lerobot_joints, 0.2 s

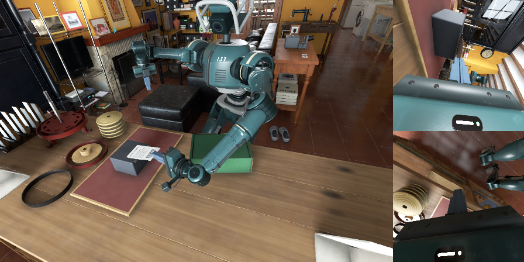R joints 96 52 -75 113 -79 107 -13, 403 -218 1033, 0 0 -100, -97 25 0, 0. L joints 92 41 -132 58 -146 -68 -32, 604 203 949, 25 -96 -9, 3 -8 100, 0. Torso joints 350. Base. Camera 791 744 1450, -47 -66 -59, -78 62 -6
{"right_j1.pos": 95.6, "right_j2.pos": 52.3, "right_j3.pos": -74.5, "right_j4.pos": 112.8, "right_j5.pos": -78.7, "right_j6.pos": 106.8, "right_j7.pos": -13.1, "right_grip.pos": 0, "left_j1.pos": 92.0, "left_j2.pos": 41.5, "left_j3.pos": -131.6, "left_j4.pos": 57.9, "left_j5.pos": -146.0, "left_j6.pos": -67.8, "left_j7.pos": -32.3, "left_grip.pos": 0, "t1.pos": 350.2, "forward.pos": 0.0, "left.pos": 0.0, "turn_left.pos": 0.0}

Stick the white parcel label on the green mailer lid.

{"right_j1.pos": 95.6, "right_j2.pos": 52.4, "right_j3.pos": -74.5, "right_j4.pos": 112.8, "right_j5.pos": -78.8, "right_j6.pos": 106.7, "right_j7.pos": -13.2, "right_grip.pos": 0, "left_j1.pos": 97.5, "left_j2.pos": 45.2, "left_j3.pos": -132.8, "left_j4.pos": 62.4, "left_j5.pos": -148.0, "left_j6.pos": -67.4, "left_j7.pos": -29.4, "left_grip.pos": 0, "t1.pos": 350.2, "forward.pos": -0.1, "left.pos": 0.1, "turn_left.pos": 0.0}
